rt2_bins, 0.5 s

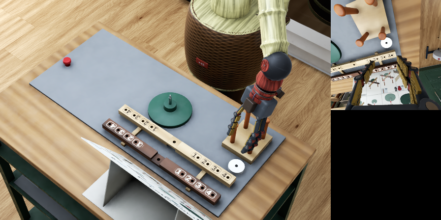R 581 424 1040, 33 -8 -94, 24 97 0, 66. Camera 1472 869 2346, -49 -41 -77, -64 77 0

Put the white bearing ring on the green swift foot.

0 128 128 90 128 128 128 127
